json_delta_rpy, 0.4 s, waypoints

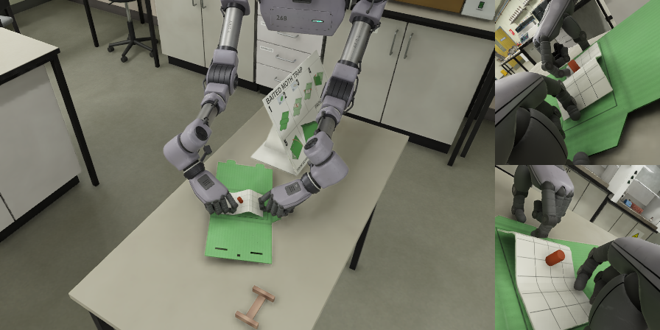R 670 -129 17, 5 23 -97, 55 81 21, 28, tips 10 14 113, 23 70 110, 5 43 75, -11 40 66, -27 37 59. L 634 21 5, 8 -22 -97, -42 88 -23, 21, tips 15 -25 110, 24 -79 114, 5 -44 74, -11 -40 66, -27 -37 60. Base. Camera 1448 101 921, -73 -15 -67, -21 98 1

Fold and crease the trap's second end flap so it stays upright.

{"right": {"position": {"x": -4.7, "y": 15.2, "z": 4.8}, "rotation": {"roll": 1.0, "pitch": 1.4, "yaw": -0.5}, "grip": 0.15, "thumb": {"thumb_x": 16.6, "thumb_y": 18.6, "thumb_z": -9.3}, "index": {"index_x": 0.4, "index_y": 6.2, "index_z": 5.3}, "middle": {"middle_x": 0.0, "middle_y": 0.3, "middle_z": 0.2}, "ring": {"ring_x": -0.1, "ring_y": 0.0, "ring_z": 0.1}, "little": {"little_x": -0.1, "little_y": 0.0, "little_z": 0.1}}, "left": {"position": {"x": -3.7, "y": -12.6, "z": 16.3}, "rotation": {"roll": -2.7, "pitch": 0.0, "yaw": 0.0}, "grip": 0.18, "thumb": {"thumb_x": 6.2, "thumb_y": -12.7, "thumb_z": -7.8}, "index": {"index_x": -0.1, "index_y": -1.7, "index_z": 0.3}, "middle": {"middle_x": 0.0, "middle_y": -0.3, "middle_z": -0.3}, "ring": {"ring_x": -0.1, "ring_y": -0.2, "ring_z": 0.3}, "little": {"little_x": -0.1, "little_y": 0.0, "little_z": 0.1}}, "base": {"forward": 0.0, "left": 0.1, "turn_left": 0.0}}
